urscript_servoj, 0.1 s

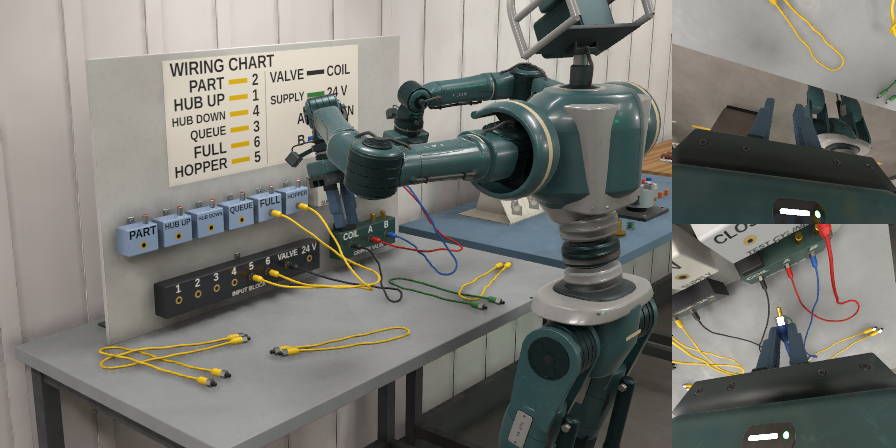R joints 101 20 -97 89 -95 83 -102, 529 -55 257, 26 -4 -96, -15 -99 0, 13. L joints 104 85 -93 119 -73 111 -138, 296 382 279, -26 -2 -97, 8 -100 0, 28. Torso joints 493. Base. Camera -848 1623 723, 66 -70 -26, -73 -68 -1
servoj([1.7620, 0.3509, -1.7014, 1.5513, -1.6513, 1.4530, -1.7885]) # right
rq_move(226) # right
servoj([1.8166, 1.4903, -1.6145, 2.0789, -1.2807, 1.9371, -2.4157]) # left
rq_move(191) # left
set_torso([0.493])
set_base([0.000, 0.000, 0.0000])

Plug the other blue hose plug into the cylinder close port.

servoj([1.7141, 0.2884, -1.7000, 1.3474, -1.6650, 1.3860, -2.0442]) # right
rq_move(255) # right
set_base([0.000, 0.000, -0.0001])
